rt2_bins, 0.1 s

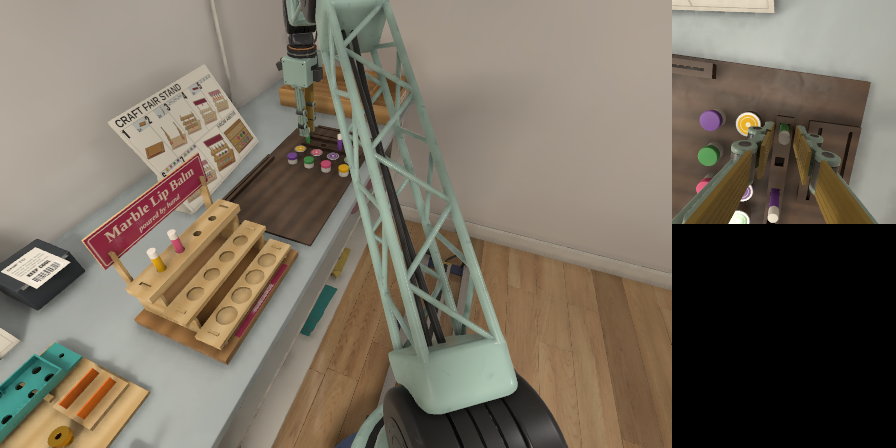R 953 -418 879, 0 0 -100, 49 -87 0, 32. Base. Head -38 44. Camera 45 160 1443, 57 -44 -70, -61 -79 0

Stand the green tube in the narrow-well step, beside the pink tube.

0 128 128 128 128 128 128 209 128 128 128 128 128
